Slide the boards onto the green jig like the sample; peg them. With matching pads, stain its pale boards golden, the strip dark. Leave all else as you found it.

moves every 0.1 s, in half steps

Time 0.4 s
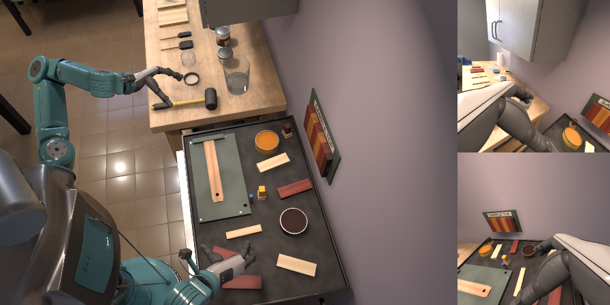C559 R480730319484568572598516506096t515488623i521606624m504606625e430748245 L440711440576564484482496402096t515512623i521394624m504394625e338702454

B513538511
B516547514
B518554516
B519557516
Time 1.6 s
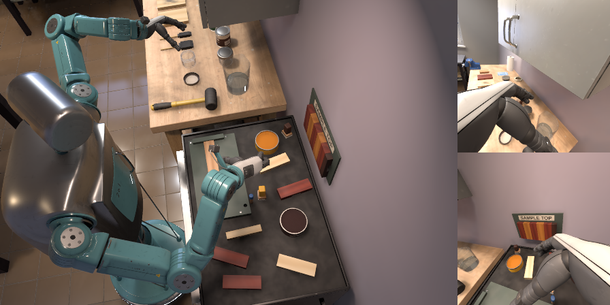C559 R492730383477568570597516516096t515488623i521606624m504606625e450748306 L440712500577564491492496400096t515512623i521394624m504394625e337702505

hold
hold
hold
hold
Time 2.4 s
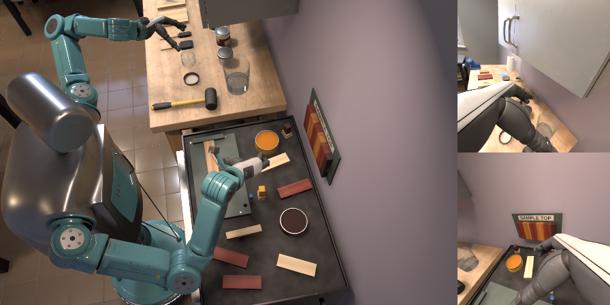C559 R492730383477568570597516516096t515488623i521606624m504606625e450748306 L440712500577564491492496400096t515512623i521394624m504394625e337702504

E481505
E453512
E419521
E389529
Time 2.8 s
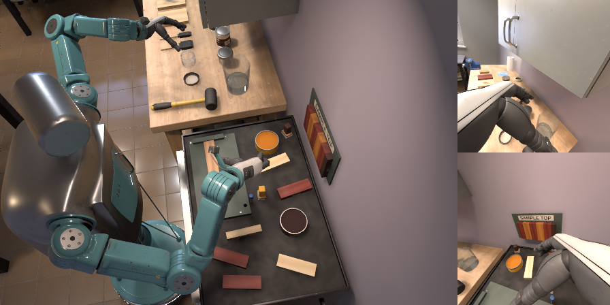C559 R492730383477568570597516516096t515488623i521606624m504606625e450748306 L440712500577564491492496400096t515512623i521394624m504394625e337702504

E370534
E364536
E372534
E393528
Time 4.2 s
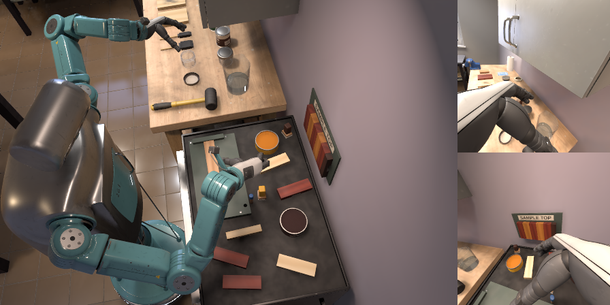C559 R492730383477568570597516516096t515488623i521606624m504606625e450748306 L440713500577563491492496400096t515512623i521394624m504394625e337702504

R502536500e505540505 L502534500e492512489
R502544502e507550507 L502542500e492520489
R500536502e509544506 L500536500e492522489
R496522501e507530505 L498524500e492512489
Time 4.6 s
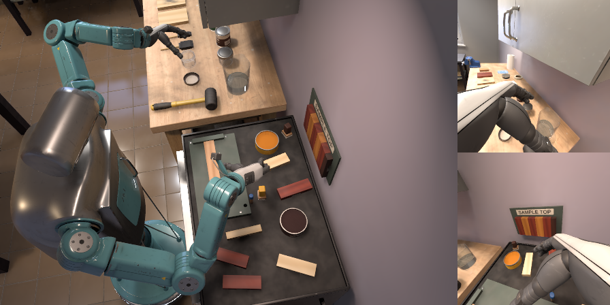C559 R492739383477568570597517516096t515488623i521606624m504606625e451757307 L441721499577564491492496400096t515512623i521394624m504394625e335706502

L496508501e490500492
R500498498
hold
hold
R500502500
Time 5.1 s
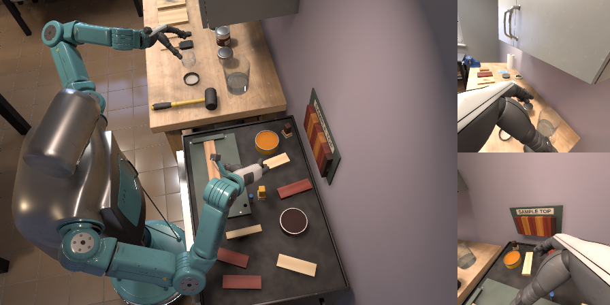C559 R492739383477568570597516516096t515488623i521606624m504606625e451758307 L440721500577564491492496400096t515512623i521394624m504394625e334706501

hold
L504502497502502502500
L511508492505508505500e514510510
L518518489508516509500e523518514
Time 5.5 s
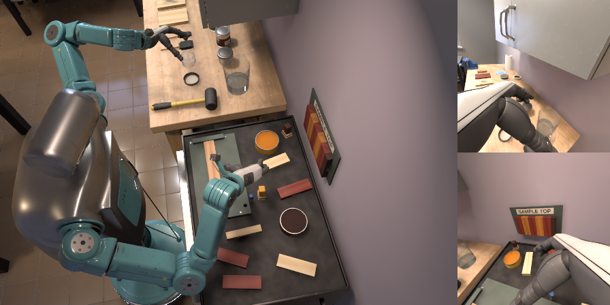C559 R492739383477568570597516516096t515488623i521606624m504606625e451759307 L442723498575566490488498401096t515512623i521394624m504394625e335706502

L525524483513524514500e532526519
L532532476517530517500e543532523
L541538466520536521500e556538527
L547540457524544522500e570546526
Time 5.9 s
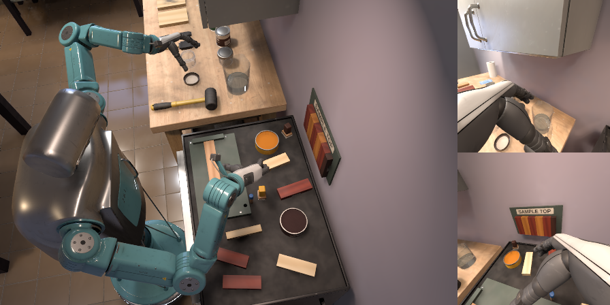C559 R492739383477568570597516516096t515488623i521606624m504606625e451758307 L449730492561577483464508407096t515512623i521394624m504394625e344713507

L550544448531550523500e575548523
L552546440537556524500
L554548429541560523500
L556546419545566522500e601552506
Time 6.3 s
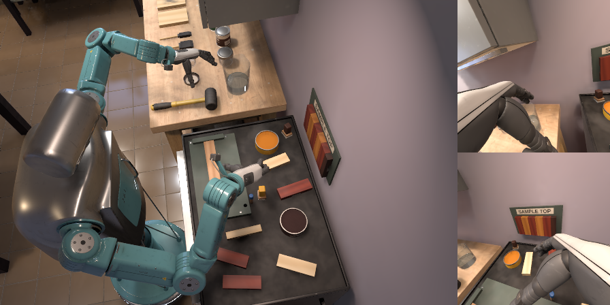C559 R492739383477568570597516516096t515488623i521606624m504606625e451759307 L458739481542589484432519430096t515512623i521394624m504394625e363724511

L553544411548570520500
L550538406551572515500
L547534400553572513500
L542528397555572510500
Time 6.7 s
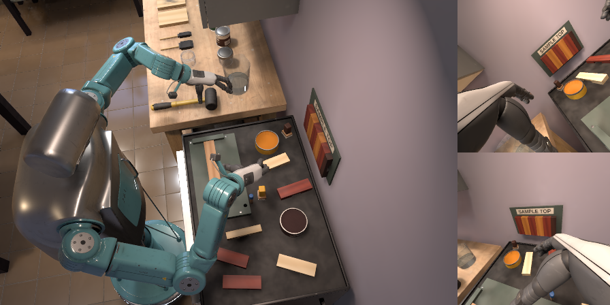C559 R492739383477568570597516516096t515488623i521606624m504606625e451758307 L469749459525597505404525491096t515512623i521394624m504394625e386734507

L538522396554570507500e604530455
L531516399553568501500e592528449
L525510402551564499500e584522446
L518504407548558497500e576514446
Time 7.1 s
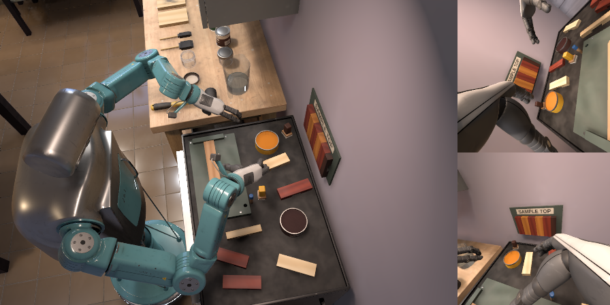C559 R492739383477568570597516516096t515488623i521606624m504606625e451758307 L476751438532590529412516546096t515512623i521394624m504394625e407739497

L515502416542552495500e564510448
L511500427537544493500e553506454
L505498438531538494500e542504460
L503496451524528496500e532502466
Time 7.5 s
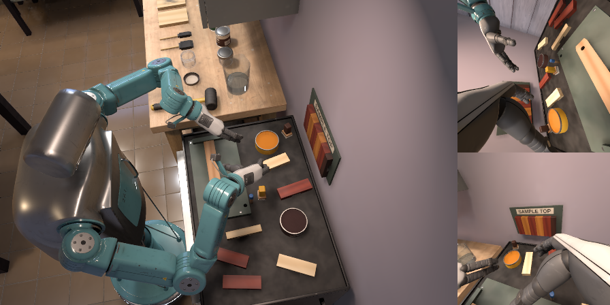C559 R492739383477568570597516516096t515488623i521606624m504606625e451759307 L478751423546580539432503573096t515512623i521394624m504394625e419740486

L502498467516520497500e520502476
L501500484510512498500
L501500494
hold
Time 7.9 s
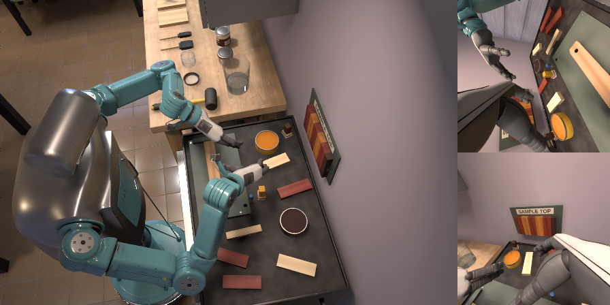C559 R492739383477568570597516516096t515488623i521606624m504606625e451759307 L479751420550577541437499578096t515512623i521394624m504394625e422740483

hold
R502500498
R506500491497496494500t500506501i500494501m500494500 L505504495t500494501i500506501m500506500
R515500479492490487500t500511501i500489501m500488500 L514510489498502500500t500489501i500511501m500512500
R531502458486480476500t500511501i500488501m500488500 L528520477498506502500t500489501i500512501m500512500
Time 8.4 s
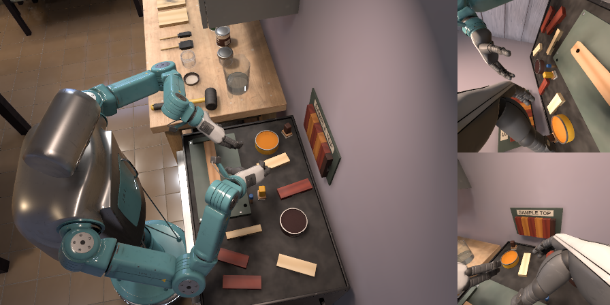C559 R494739380478572565597511521085t515496624i521596626m504597625e451758305 L481752418550577540438500578086t515504624i521404626m504403625e422741482

R544508439478470467500t500512500i500489500m500488500 L543528468497510505500t500488500i500512500m500512500
R553516423472464458500t500512500i500489500m500488500 L555534457497512505500t500488500i500511500m500512500
R558524416469462453500t500512500i500490500m500488500 L561536452497514505500t500488500i500510500m500512500
R560534414467462451500t500505500i500498500m500499500 L562540450497514505500t500495500i500502500m500502500
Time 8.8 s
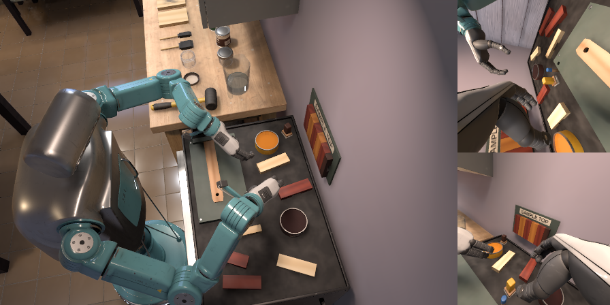C559 R507744362490589544588488545058t515510624i521583626m504583625e451754296 L493759409550580533445499584058t515490624i521417626m504417625e427744475

R558542416465464451500t501515499i500492499m500496499 L564540448497514505500t501485499i500509499m500504499
R556548419463464454500t500502500i500497500m500497500 L566540449495514505500t500498500i500503500m500503500
R554554419461466454500t500508499i500493499m500494499 L566540449495516505500t500492499i500506499m500506499
R553558421462468456500t499496500i500501500m500499500 L564542450497516505500t499504500i500498500m500501500
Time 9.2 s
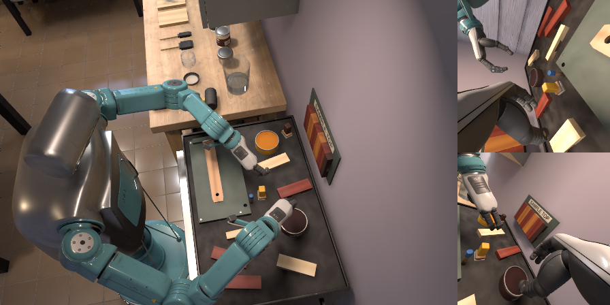C559 R520755344514597518567477571045t515518624i521578625m504579625e448753287 L507768398549583526455499589045t516482624i521422625m504421625e432746464

R551564422460470456500 L564540450497514505500
R549568424460470458500 L566538449497514505500
R548570426458472461500t500498500 L564538450497514505500
R543570433459476465500 L557536453494512503500
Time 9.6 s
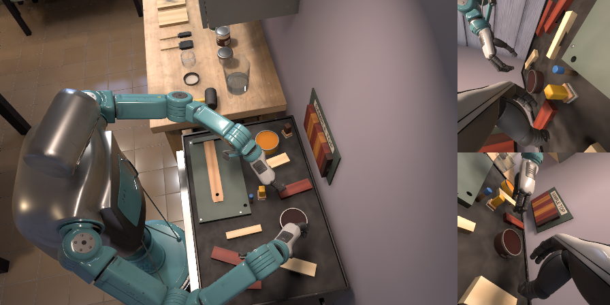C559 R531769327541591495544485588051t515514624i521580625m504580625e444755281 L521777387548586519464499593051t515486624i521420625m504420625e437746448

R538566440462478468500 L550530461496510503500
R532554452469482475500 L536520473498508502500
R526544463476486482500 L521512484498506500500e506482464
R516530477483492487500 L509506494
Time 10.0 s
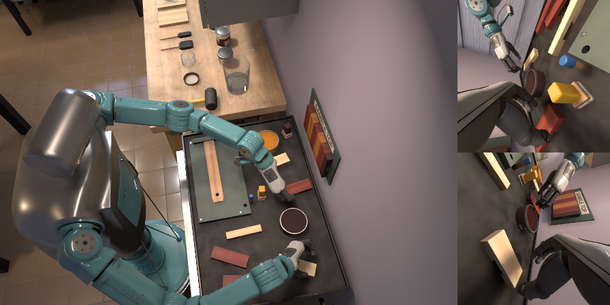C559 R538779317555582484532496595052t515514624i521580625m504580625e441757279 L527781381547587515468500595051t515486624i521420625m504420625e439743436

R508518486488496492500 L504500499
R503508493
hold
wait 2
R500500500
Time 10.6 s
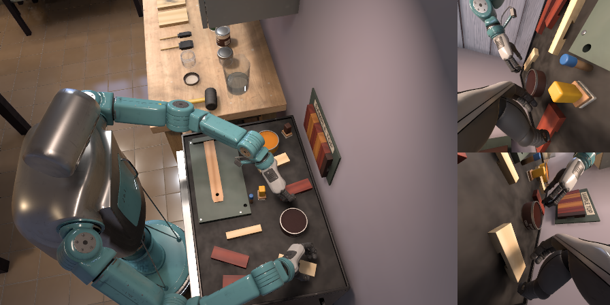C559 R539782315559579481531500595052t515514624i521580625m504580625e441758279 L527781381548586515469501595051t515486624i521420625m504420625e439742435

L500504500
L498510502
L498512502e501498506
L498510502e505492507
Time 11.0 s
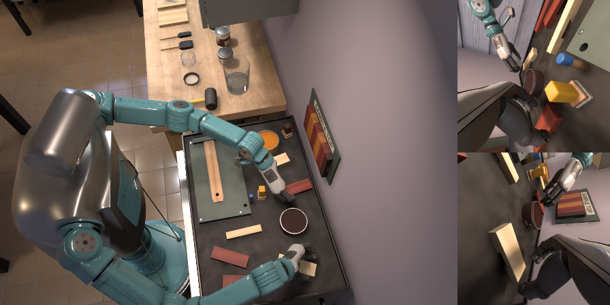C559 R539782315559579481531500595052t515514624i521580625m504580625e441758279 L527783381548587515469501595051t515486624i521420625m504420625e439742436

L500510502e503494504
L500512500e502500500
L500510500e500498502
L498510500e502498502
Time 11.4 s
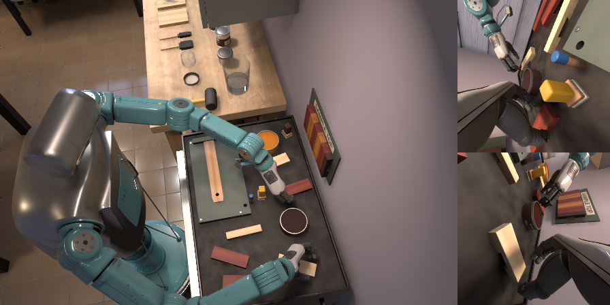C559 R539782315559579481531500595052t515514624i521580625m504580625e441758279 L527785382548586515469501595051t515486624i521420625m504420625e439742437

L498510502e502498502
R500500500 L500510500e502498498
L500510500e504498499
L500510500e504498499
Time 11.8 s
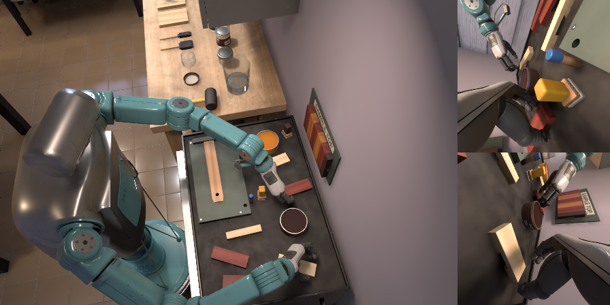C559 R539782315559579481531500595052t515514624i521580625m504580625e441758279 L527787382548586515469501595051t515486624i521420625m504420625e439741437

L500510500e502498500
L500510500e502498498
L498510500500502502500e500498498
L498510500e502498498
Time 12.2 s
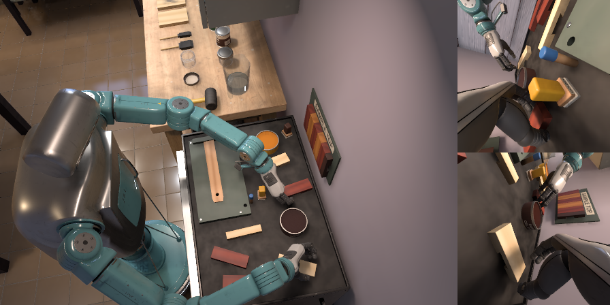C559 R539781315559579481531500595052t515514624i521580625m504580625e441758279 L527789382548587515469500595051t515486624i521420625m504420625e439741437

L500512500
L500500500
hold
hold
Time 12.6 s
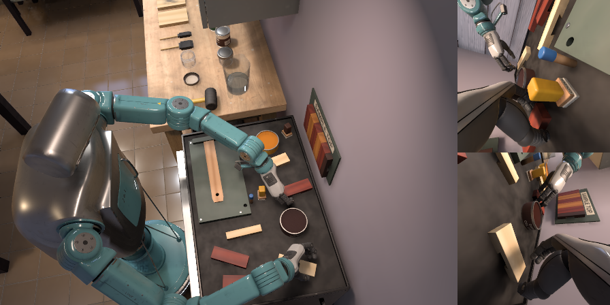C559 R539782315559579481531500595052t515514624i521580625m504580625e441758279 L527789382547587515469501595051t515486624i521420625m504420625e439740437

hold
hold
hold
L500502500502498500500t500498500i500502500m500501500
Lt500493500i500507500m500507500
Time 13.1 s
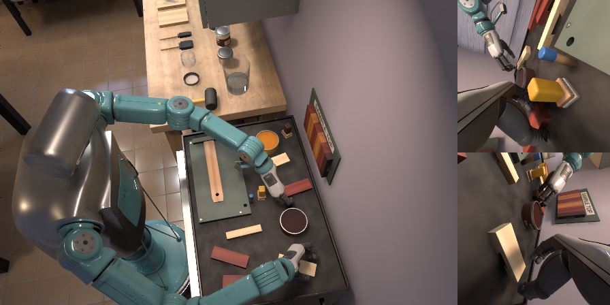C559 R539781315559579481531500595052t515514624i521580625m504580625e441758279 L527789382547587516469500595050t515485624i521420625m504421625e439740437

Lt500488500i500512500m500511500
Lt500489500i500512500m500511500
Lt501494499i500504499m500501500
L500500502t502482495i500509497m500503498
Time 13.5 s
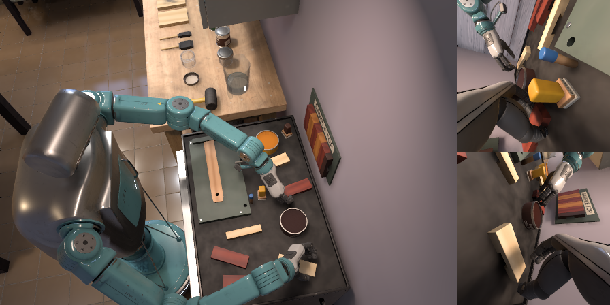C559 R539781315559579481531500595052t515514624i521580625m504580625e441758279 L527789382547587516469500595036t515479624i521427625m504427625e439740436

L500490502t503470490i500517495m500507497
L500474500t502477494i500514497m500507498
L498448498t501481495
L489428496500502498500
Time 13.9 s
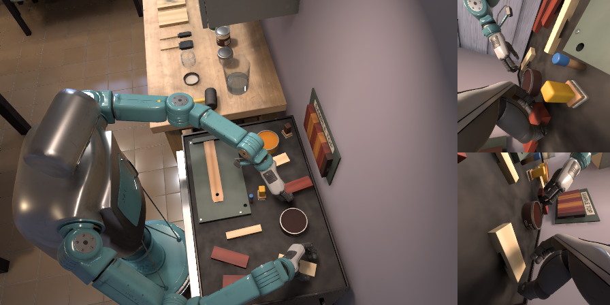C559 R539782315559579481531500595052t515514624i521580625m504580625e441758279 L526782382548586516469500595035t515477624i521427625m504427625e440737438

L472424493i500513497
L449436487500504500500
L423458481500506502500
L406480476500506502500t502477493i499515496m500508497
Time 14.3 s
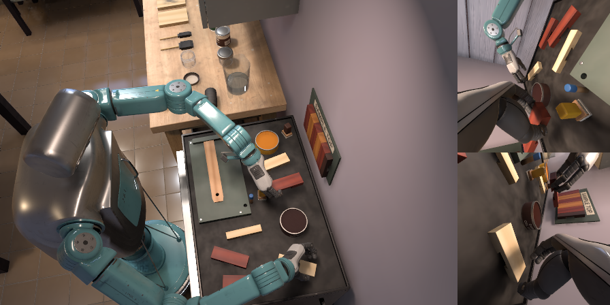C559 R539782315559579481531500595052t515514624i521580625m504580625e441758279 L514770378548586514472500596035t515477624i521427625m504427625e439731448

L398496474500506500500t502474492i499518496m500509497e490494548
L395504472500506500500t503471490i499520495m500510497e491498538
L395506472500508502500e491500530
L395506472500508502500
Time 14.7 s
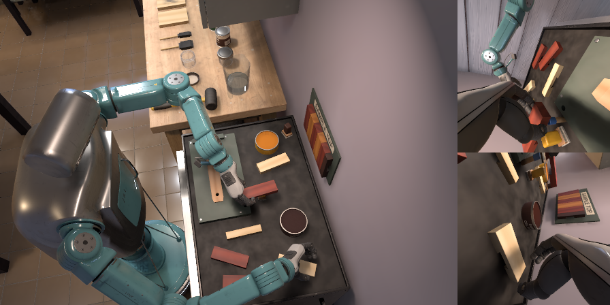C559 R539781315559579481531500595052t515514624i521580625m504580625e441758279 L494770373549586512476500597034t515476624i520427625m504427625e437731456

L395504472500506502500
L396506474500506502500
L398512474500508502500
L404524475500508500500
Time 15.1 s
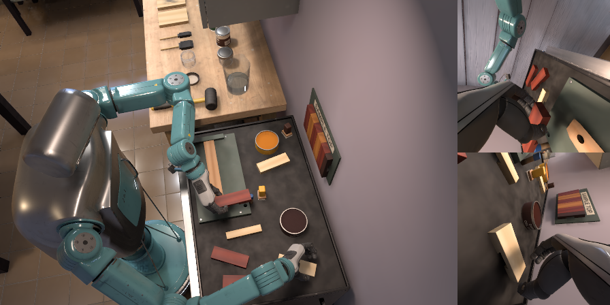C559 R539782315559579481531500595052t515514624i521580625m504580625e441758279 L472772367550586510481500598034t515476624i520427625m504427625e437733458

L425540481
L451552487500504502500
L474548492e497524496
L491534497t501475492i500518495m501509497
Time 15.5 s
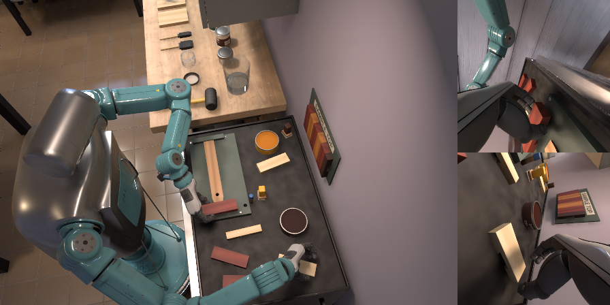C559 R539782315558579481531500595052t515514624i521580625m504580625e441758279 L460781364550586509484499599034t515476624i520427625m504427625e436740456

L498516500t500481495i500513497m501507498
L500506500
hold
hold
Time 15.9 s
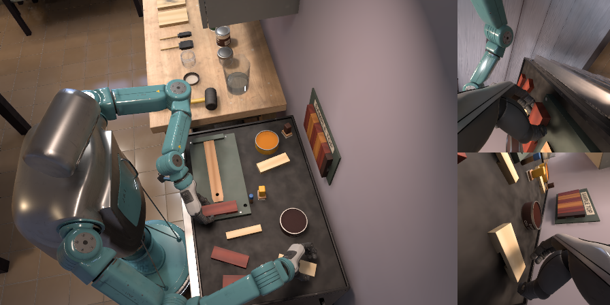C559 R539781315559579481531500595052t515514624i521580625m504580625e441758279 L460783364549587509484499599035t514477624i521428625m505427625e436741456

R500506502 L500504502500498498500
R498514502 L499510506497496496500
R499526504 L497510517
R499532504 L496506525
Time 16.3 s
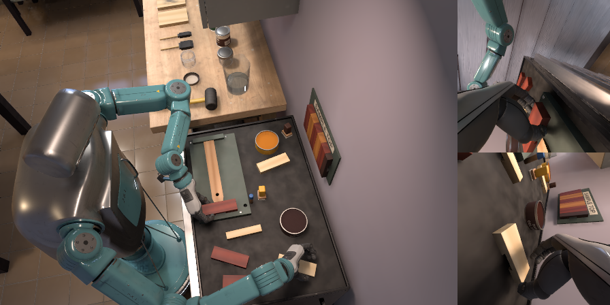C559 R539785316559579481531500595052t515514624i521580625m504580625e440759279 L460785367551586508482501598035t514477624i521428625m505427625e435742458

R500530502500498500500 L495502531
R500520500t500503500i500497500m500498500 L494500534
R500512500t500509500i500492500m500492500 L493500542t503480495
Rt500512500i500488500m500489500 L492500554
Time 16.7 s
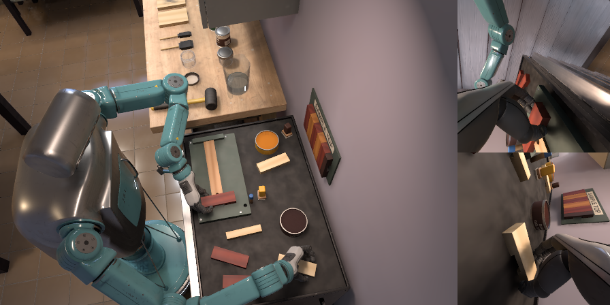C559 R539789316559579482530500595041t515519624i521575625m504575625e440761279 L458785375551586508482501598035t515477624i521428625m505427625e432742466

R500502502t500507500i500493500m500492500 L488500569
Rt501507499i500496499m500499500 L488500579
R496492503t502519495i500490497m500497498 L487500586e447482581
R489482508500498500500t503529491i499483495m500494497 L487500588e439478580
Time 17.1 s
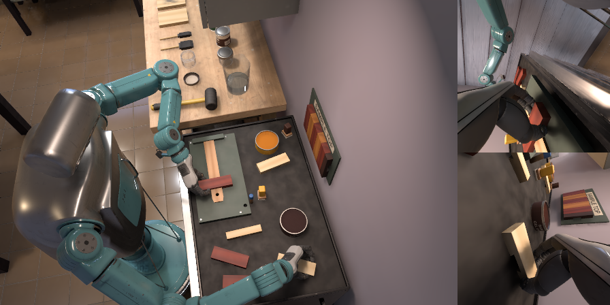C559 R538788317559579482530500596035t515523624i521572625m504573625e440761279 L456785392551586508482501598035t515477624i521428625m505427625e423740482

R473470521500494500500t502526492m500492498 L485500588t502479494i500514497e432480573
R456468536500490500500t501521494i500484496 L485500586t502475492i500516496m500508497e425480570
R441472547500488500500 L487502586t502477493i499515496e420478565
R433478555500486500500t502523494i500483496m500491498 L487502586t502480495i499513497m500507498
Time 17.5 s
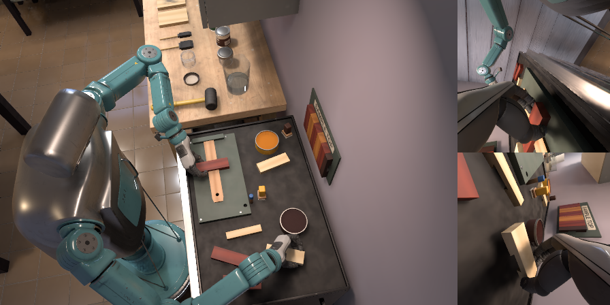C559 R528782325560579486522500597034t515523624i522572625m504573625e437761276 L452785410551586508483501598034t515477624i521427625m505427625e407736497

R427484560500484500500t502527492i499481495m500490497 L486500582t502479494i499514497
R426488562500484502500t503530490i499479494m500489497 L487500575t502483496i500512498m500506499
R427492560500484502500t503532489i499478494 L492500554t501494499i500504500m500502500
R427492560500484500500 L494500534t500501500i500499500m500500499
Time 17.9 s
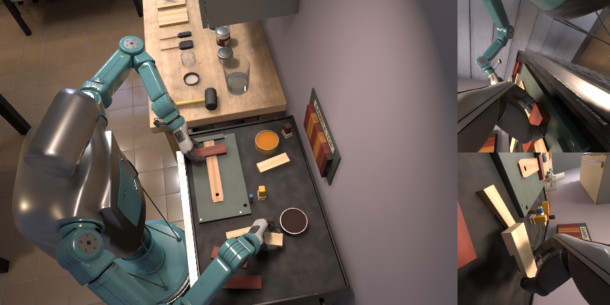C559 R512779339562579493511500599034t515523624i521572625m504572625e433763273 L450785424551586508482501598036t515478624i521427626m505426625e390732506

R428496562500482500500t503529491i499480495m501490497 L499500516t500501500m500499500
R428496562502482502500t502522494i499485496m501493498 Lt500499500i500501500m500501500
R428498562500484502500 L504490499t500499500i500500499m500499500
R428498562500484500500t502523494m500492498 L511480496500498500500t500503500i500497500m500496500
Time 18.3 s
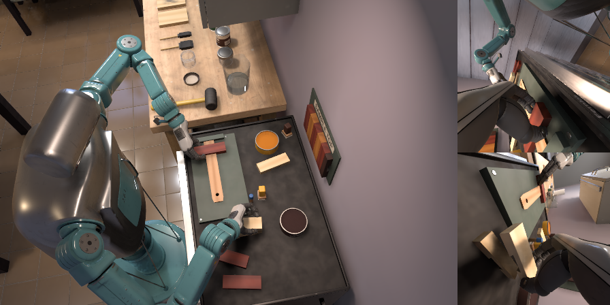C559 R497779352562579501499500600034t515523624i521572625m504572625e432766274 L451784426551586508482501598039t515479624i521426625m505425625e388731507

R428500562500484500500t502521494i500486496m500493498 L535472490500496502500t500509500i500492500m500492500
R427504560500484502500 L560470481499494504500t500509500m500495500
R435510554500484502500 L581472475499492506500t500505500i500497500m500498500
R445514546500486500500t502522494i499485496 L593478473499490506500e578484461
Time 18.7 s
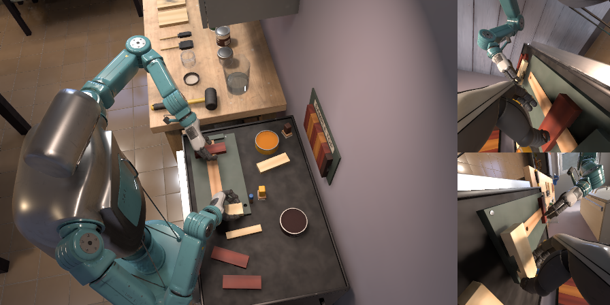C559 R482780365561579508487500599034t515522624i522571625m504572625e432769278 L464778422547588510477501597053t515487624i521419625m505419625e399729503

R463516531 L597482472499490504500e579484453
R479516516500496502500 L599486472499492504500e571488453
R493510505 L598492470499492504500e568494447
R498502502502498500500 L598494470499490504500e568496439
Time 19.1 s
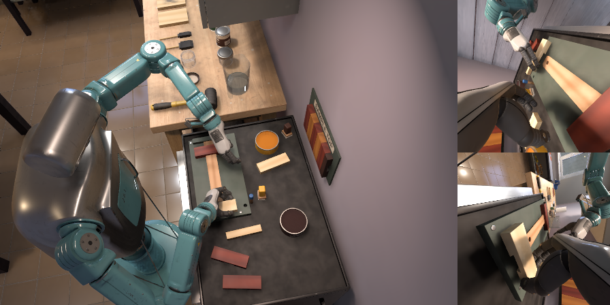C559 R478782368561579509484500599034t515522624i521571625m504572625e431771280 L483775416543589512472501596053t515487624i521419625m505419625e415726492

R500502500 L599498472499490506500e564498436
L597500472497490507500
L587506474499492504500
L573516479498492502500
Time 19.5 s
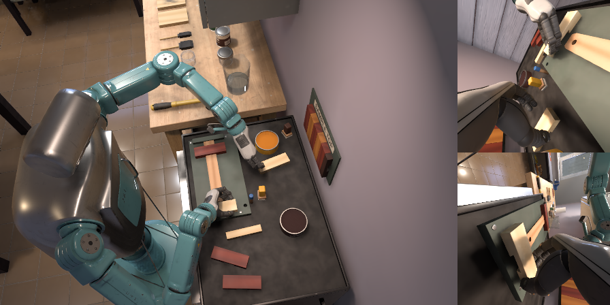C559 R478783368561579510484499599034t515522624i521571625m504572625e431772279 L502776410537592514465500594053t515487624i521419625m505419625e428727477

L548520487
L524520496
L508514501
hold
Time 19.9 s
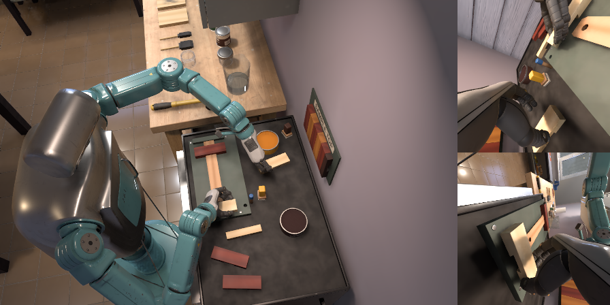C559 R478783368561579510484499599034t515522624i521571625m504572625e431772279 L509779409537592514463500593053t515487624i521419625m505419625e431729472

hold
hold
R500504500498502502500
R500508500499504504500
R501510506499504506500
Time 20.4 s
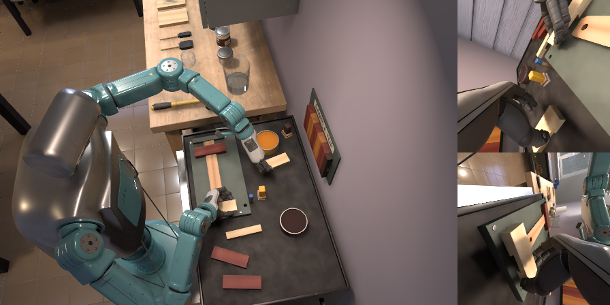C559 R478783368560580509485500599034t515522624i521571625m504572625e431772280 L509779408537592514463500593053t515487624i521419625m505419625e431729472

R500510510
R497506519500502502500
R495502527
R494502534
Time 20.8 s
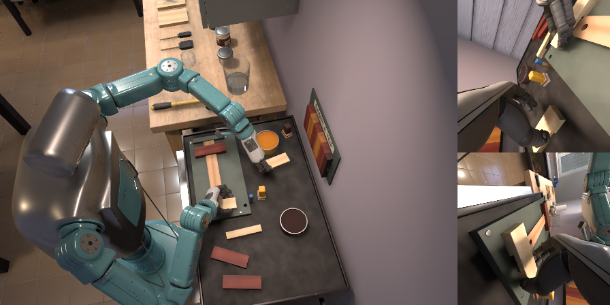C559 R477785372558581508487499599034t515522624i521571625m504572625e432773284 L509779408537592514463500593053t515487624i521419625m505419625e431729472

R495502538
R493502550t503525493i499484496m500492498
R489502565t503528491i499482495m500491497
R488502577t504531490i500480495m500490497
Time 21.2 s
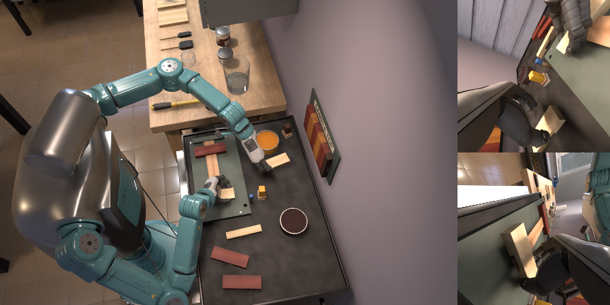C559 R476785382558581508487499599034t515523624i520571625m504572625e436776293 L509779408537592514463500593053t515487624i521419625m505419625e431729472

R487502584t504529491i500481495
R487502586t504531490i500480494
R487502586t504533489i499480494
R486502582
